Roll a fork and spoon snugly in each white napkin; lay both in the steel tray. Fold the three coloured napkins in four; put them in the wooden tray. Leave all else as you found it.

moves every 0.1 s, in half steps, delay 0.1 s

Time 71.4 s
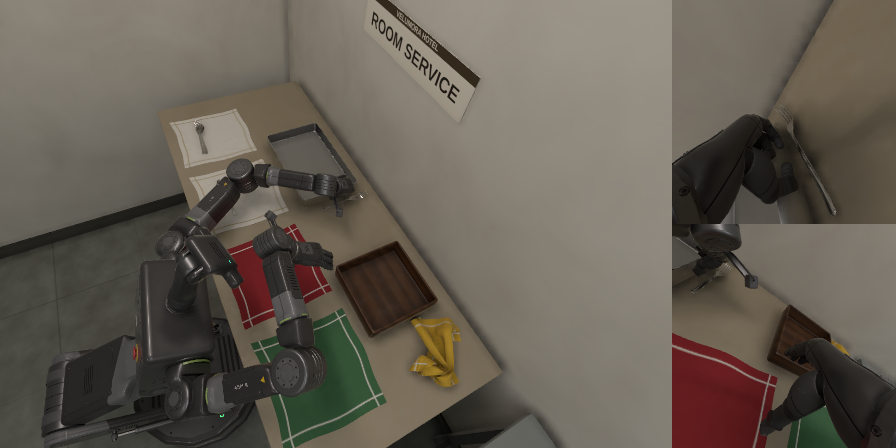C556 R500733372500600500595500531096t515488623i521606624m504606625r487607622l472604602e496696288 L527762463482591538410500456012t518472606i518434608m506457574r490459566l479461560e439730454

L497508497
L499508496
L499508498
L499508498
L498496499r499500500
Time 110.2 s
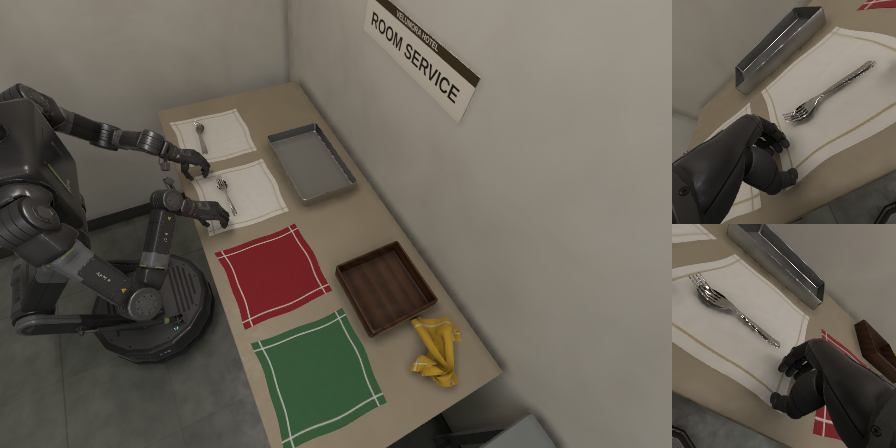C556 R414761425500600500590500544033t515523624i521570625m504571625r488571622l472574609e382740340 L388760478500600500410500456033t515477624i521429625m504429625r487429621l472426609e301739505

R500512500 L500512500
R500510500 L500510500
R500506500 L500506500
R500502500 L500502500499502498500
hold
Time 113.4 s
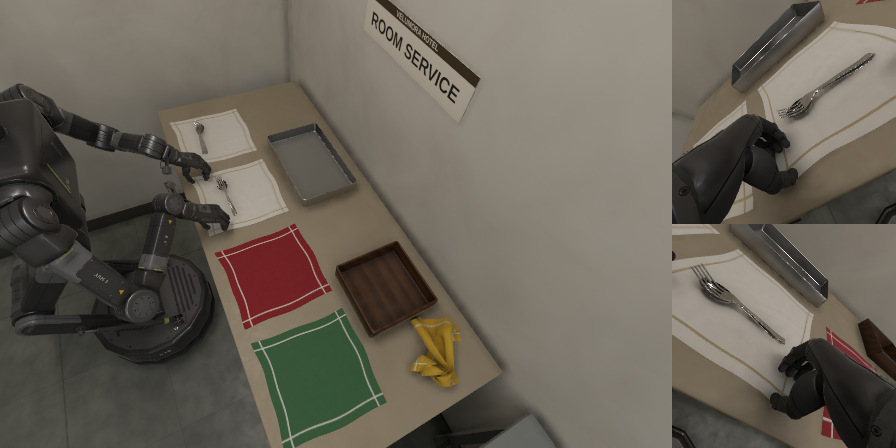C556 R413764425500600500590500544033t515523624i521570625m504571625r488569622l472571610e380740339 L388764478500600500410500457032t515477624i521430625m504430625r487431621l472429609e299740504

R504506501t503528490i499485496m500491498r500497500l500498500 L504506501t503473490i499516496m500509498r500503500l500503500
Ri499488496m500492498r500496500l500497500 Lt502483493m500507498r500504500l500504500
R502504501i500491498m500494500r500495500l500496500 L502502501t501489496i500509498m500505500r500505500l500505500
Rt501509497i500491498m500496500r500496500l500495500 L502504501t501490496r500504500l500505500
R504506501t501511495i500489497m500496499r500496500l500496500 Lt501488495i500511497m500504500r500504500l500504500
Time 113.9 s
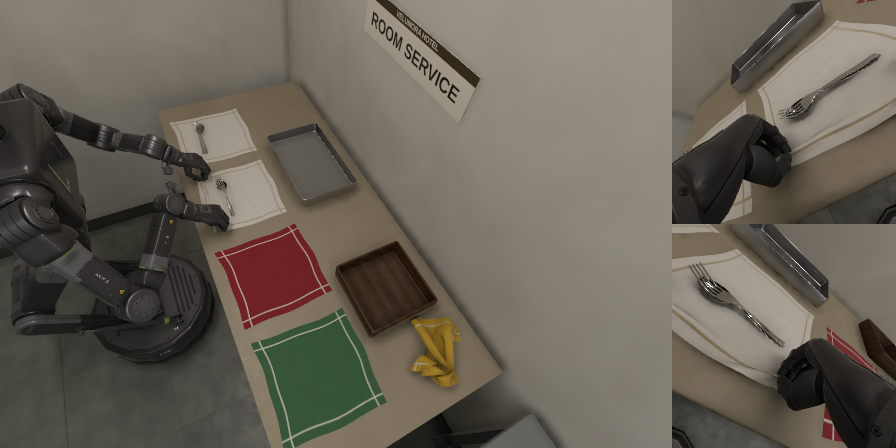C556 R414765425500600500590500544000t517548618i520559623m504559622r488563622l472565610e380740339 L389765479500600500410500457000t517454619i521441623m504441622r487438621l472436609e299740504

Rt501511496m500497499r500496500l500496500 L502506501t500489496i499510497r500504500l500504500
R504506501t501513494i499488496m500496499r500496500l500497500 L505506503t501487494i499512496m500504499
R504506501 Lt501487495r500503500l500503500
Rt502514494i499487496m500496499r500498500l501498500 L505506503t502484492i500513495m500504499
R504506501t503514493i500487496 Lt502483492i500514495r500502500
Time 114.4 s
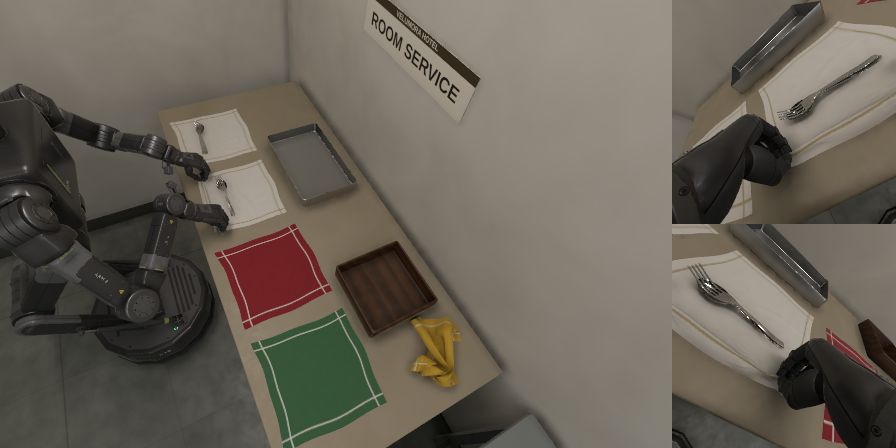C556 R414765426500600501590499544000t515548619i520558623m504556623r488557622l472560610e380740340 L389765479501600500410501457000t517454620i521442624m504445623r487443621l472442609e300740504

R506508500t503515493i500486496m501496499r500498500l500498500 L505506503t502482492i499515495m500504499l500501500
R506508500t503516492i499486495m501495499r500498500l500498500 Lt502482491r500501500l500501500
R504506501i499486495 Li498516495m500505499r500502500l500502500
Rt503517492m500494498r500498500l500498500 Lt502481490i499517494l500502500
Ri499485494 Lm501505498r500502500
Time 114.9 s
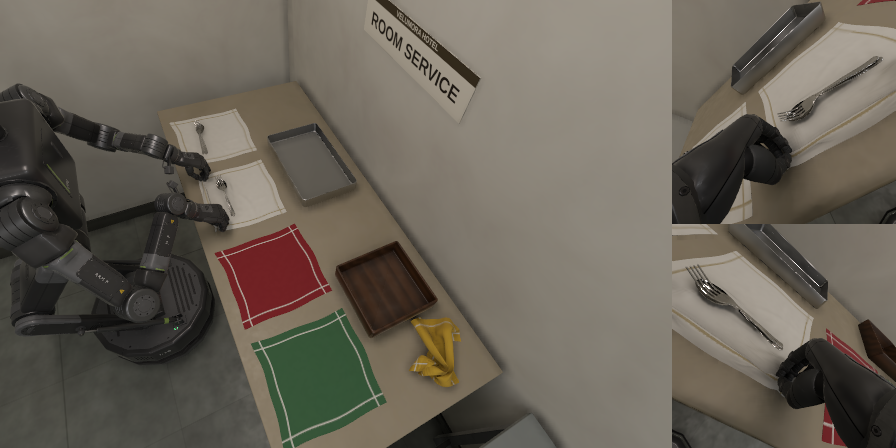C556 R415765426500600501590499544000t515548619i521557624m504556624r488555622l472557610e381740340 L390765479501600500410501457000t516454620i521443625m504446623r487446621l472444609e300740504

Rt504518491l500498500 L501508504t503479490i499517493m501505498r500502500l501502500
Rm500493497r500499500 Li499517493
Rr500499500
Rt504518491i499485494 Li500518493r500501500l500501500
Lt503479489m500506497
Rr500499500l500499500
R502506501i498484494 L501506502r500501500l500501500
R504500501496502501500 L501502502
R507494502497502503500m501493497 L501496504500498506500
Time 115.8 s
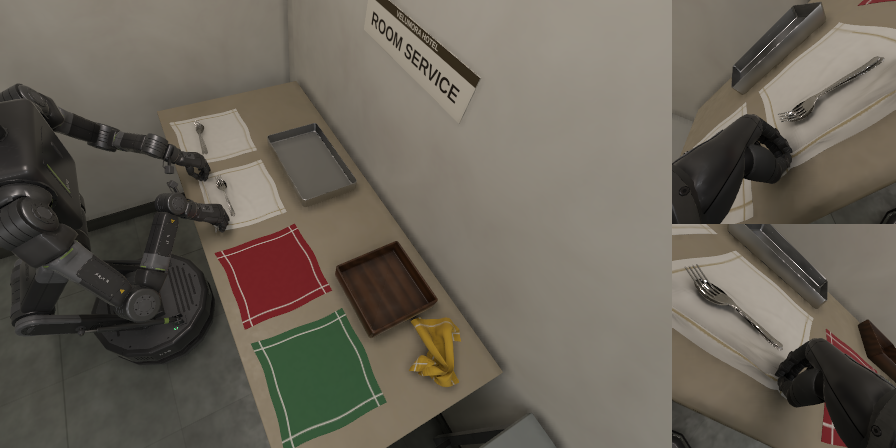C556 R415765426500600501590499544000t515548620i522556625m503555624r488552622l472554610e381740340 L390765479501600500410501457000t516454621i521443625m504447624r487449621l472447610e300740504

R509484504495502505500t504519490m501493497 L505484505498498509500
R512474507496500509500m501492497r500499500l500499500 L512474505496500509500t503478489
R519470509493500512500t504520490i499483493 L517470508495500512500i499519492
R524472510492500517500 L524472512492500517500m501506497
R531474514491500519500r500499500 L531474514491500519500m501507497
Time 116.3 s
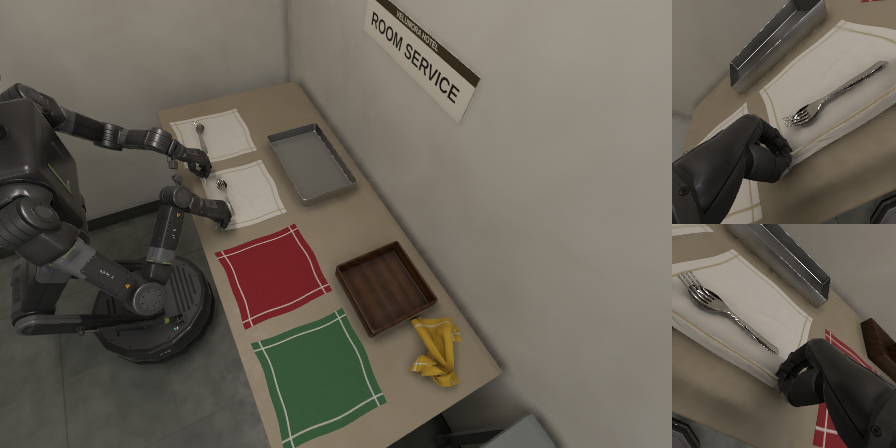C556 R418760427494600496590507543000t514548620i521556625m504555625r488551622l472553610e385739346 L392760480494600497410493456000t516453621i520442626m504447624r487450621l472448610e307738504

R529480515490500517500t504520489i497482492m501491495l500499500 L528480513491500519500
R517486510494500510500 L517488510
Rt504520489 Lr500501500l500501500
hold
hold
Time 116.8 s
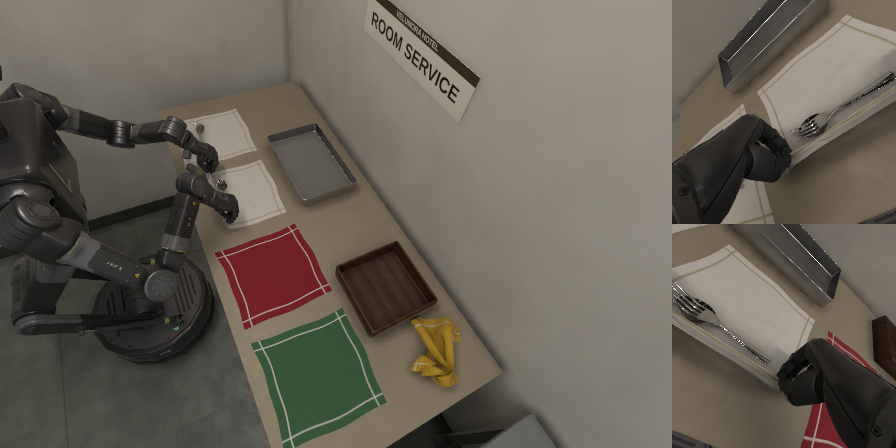C556 R423756430482598491588520543000t513549620i518557626m504556626r488550622l472552610e391736354 L397757483482598492412480457000t515453621i519442626m505447624r487450621l472448610e317735504

hold
L500498500
hold
R499498498
R499498498
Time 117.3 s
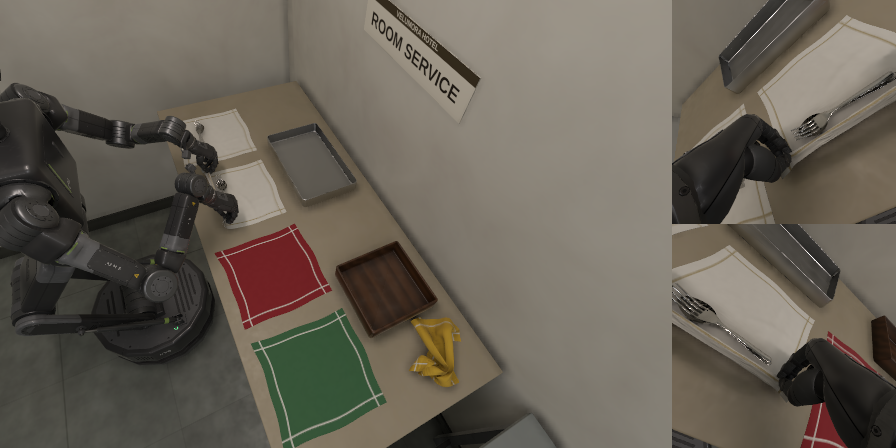C556 R423756429483598491588520543000t512548621i518557625m504556626r488550622l472552610e391736354 L397756483482598492412480457000t515453621i519442626m505447624r487451621l472449610e317735504

hold
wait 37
R510494506498500507500 L509492504496500507500
R524490510494500514500 L523488508493500512500
R535490515493500519500 L535490515490500517500
R538496517491500521500 L538496517489500520500
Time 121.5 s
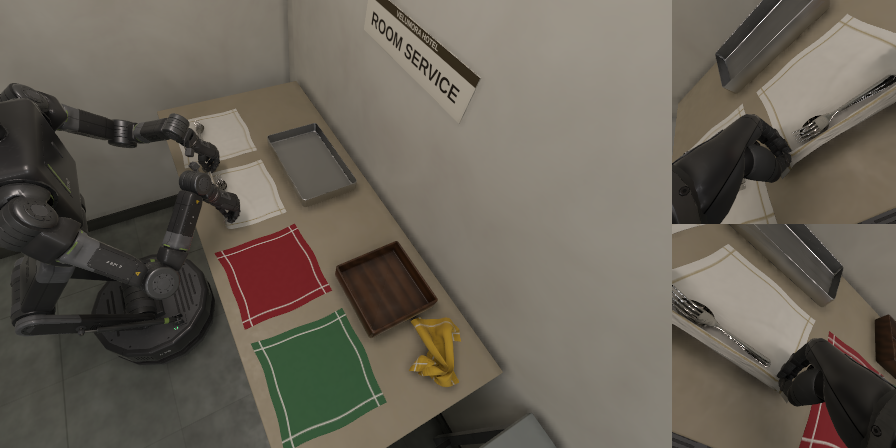C556 R425755431478597489587525542000t512548621i518557625m504556626r488550622l472552610e393734357 L399755484478597489413475457000t515453621i519442626m505447624r487451621l472449610e321734504

R536502519491500519500 L538502519491500519500
R536508517492500517500 L534508518492500517500i501520492
R531516514493500512500 L529516515493500512500
R524520512494500510500 L524520512496500509500t503478488
R517522508 L517520508m500506497
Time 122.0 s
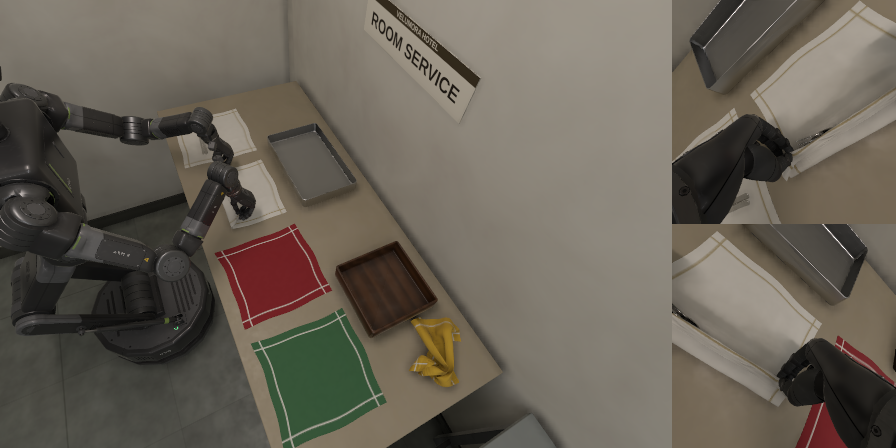C556 R434757435462591482582542539000t512548621i518557625m504556626r488550622l472552610e399728367 L408757488462591481419458460000t519453621i524443626m505448624r487451621l472449610e333728502

R512518505 L512518505500500500500
R504510501 L504512501
R500502500 Lt500478488
Lr500501500l500501500
hold
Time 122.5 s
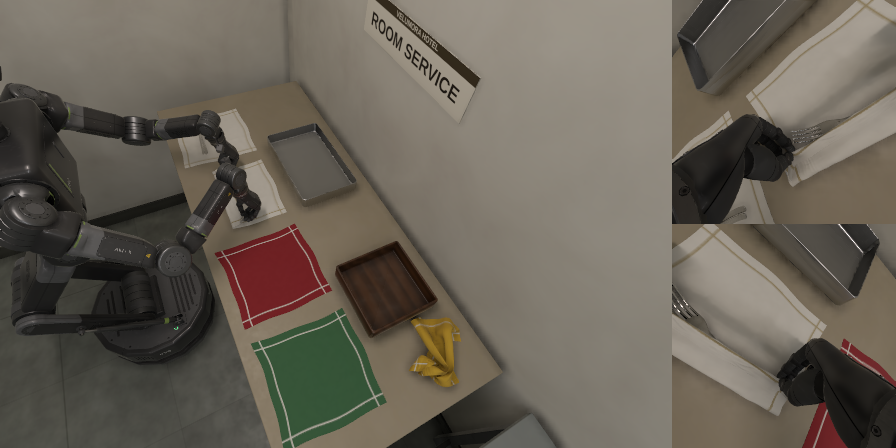C556 R437761436460590480581544539000t512548621i518557625m504556626r488550622l472552610e400727370 L411761489460590480419456461000t520452621i526443626m505451623r487451621l472449610e335727501

hold
hold
hold
hold
hold
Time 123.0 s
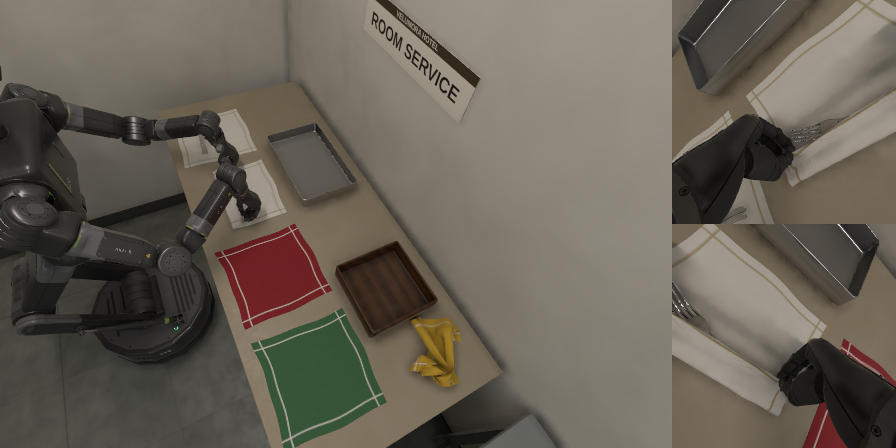C556 R437761436460590481581544539000t512548621i518557625m504556626r488550622l472552610e400727370 L411761489460590481419456460000t520452621i526443626m505452622r487452621l472450610e335727501

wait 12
Rt506521489
hold
hold
hold
hold
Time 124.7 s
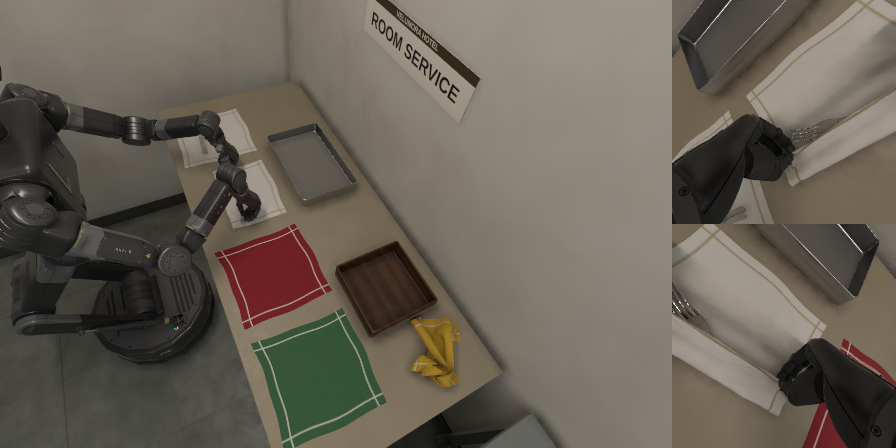C556 R437761436460590481581544539000t512548621i518557625m504556626r488550622l472552610e400727370 L411761489460590481419456460000t520452621i526443626m505452622r487452621l472450610e335727501

hold
hold
hold
hold
hold
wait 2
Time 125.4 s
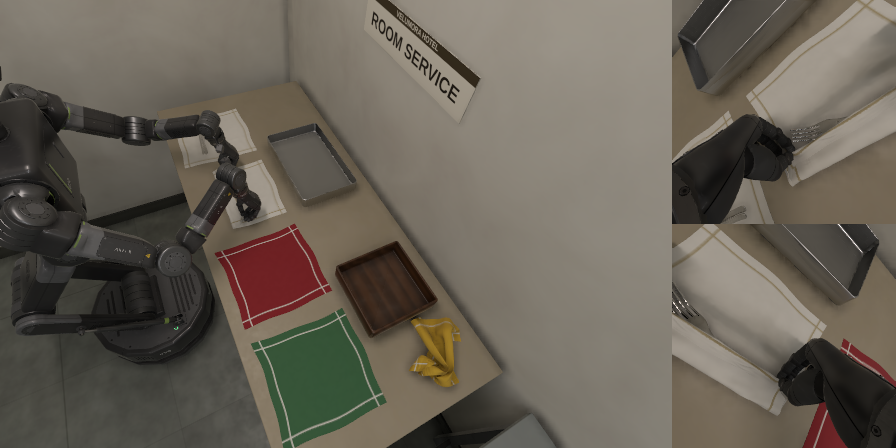C556 R437761436460590481581544539000t512548621i518557625m504556626r488550622l472552610e400727370 L411761489460590481419456460000t520452621i526443626m505452622r487452621l472450610e335727501

hold
R498498501 L500498500
R499500502502498499500t505515493i502485495m500493497r500501500l500502500 L502500501t499484493i494516494m500501500r500498500l500498500
R501500502t504499500i502496498m500500499r500507500l500505500 L504500501t497501499i495506497m499493501r500492500l499491500
R502500499t503490503i502500500m500502500l500508500 L502500501t496509503i496502499m499492503l500493500
R504500501501502496500t502482503i501507499m500508499r500511500l501509500 L503500503503502495500t497518503i498495499m500486503r501491500l500487500
R507500502504500493500t502486503i501503500m500503500r500504500l500505500 L505500503504500493500t497516504i498499499m500490503r500495500l501495500
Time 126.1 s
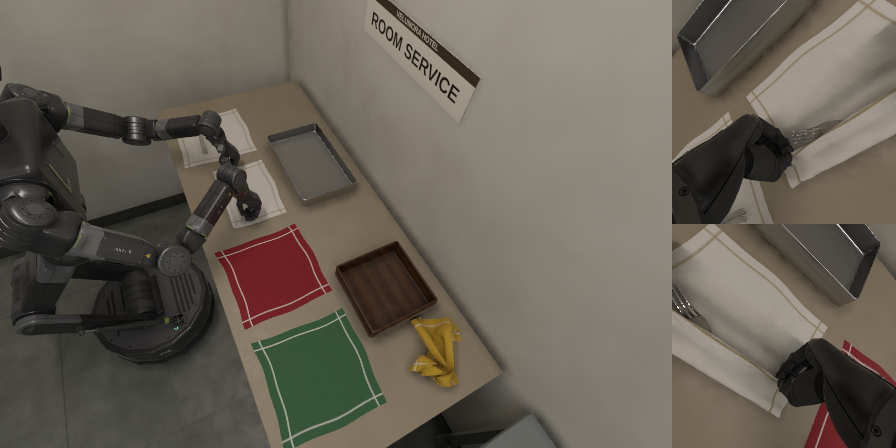C556 R437761437461590481580544540000t514545622i520557625m504557625r488555622l472556610e399727370 L412761490460590481419456461000t517453621i523442626m504448623r487446621l472443609e336727500

R510500506507500488500t500488501i501507500m500506500r500507500l500507500 L510500506505500488500t499514501i499493500m500491501r500492500l501493500
R515500508508500483500t500497500i500503500m500502500r500503500l500504500 L514500506508500483500t500503500i500498500m500499500r500496500l500498500
R519500509508500483500t500494500i500508500m500508500r500508500l500508500 L519500509510500483500t500505499i500493500m500495499r500492500l500493500
R522498511508500483500t500499500i500502500m500503500r500503500l500503500 L522498511508500483500t501500500i500498500m500499500r500497500l500497500
R522494511510500483500t500494500i500507500m500507500r500507500l500507500 L522492511507500481500t500506500i500493500m500493500r500493500l500493500
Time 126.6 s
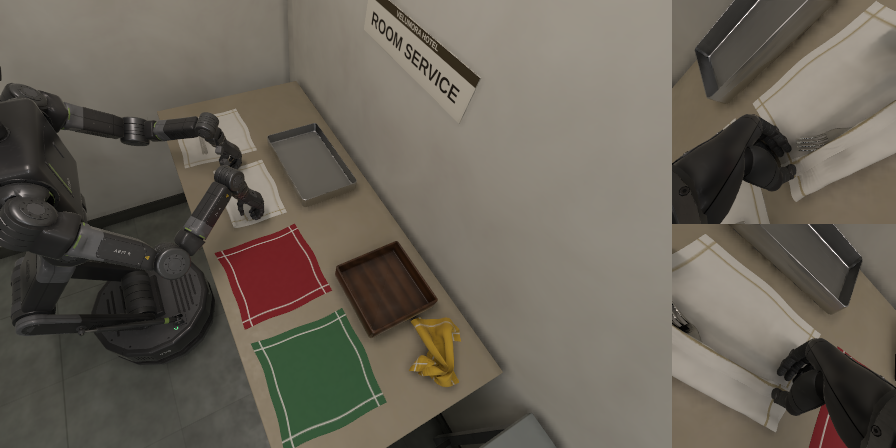C556 R442762439471595486585532542021t515529624i521564625m504564625r488564622l472566610e399728368 L416762492471595486415468459019t515471624i521437625m504436625r488436621l472434610e333728501

R517486510510500483500t500498500i500502500m500502500r500502500l500503500 L519486509507500481500t500502500i500497500m500497500r500498500l500498500
R511470503507500481500t500493500i500507500m500507500r500507500l500507500 L512472505510500483500t500507500i500493500m500493500r500493500l500493500
R502458499507500481500t500497500i500502500m500502500r500502500l500502500 L502458501510500483500t500502500i500498500m500498500r500498500l500498500
R493452496510500483500t500493500i500507500m500507500r500507500l500507500 L493450496508500483500t500507500i500494500m500494500r500493500l500493500
R486454494508500485500t500494500r500505500 L486454494508500483500t500506500i500494500m500494500r500494500l500494499
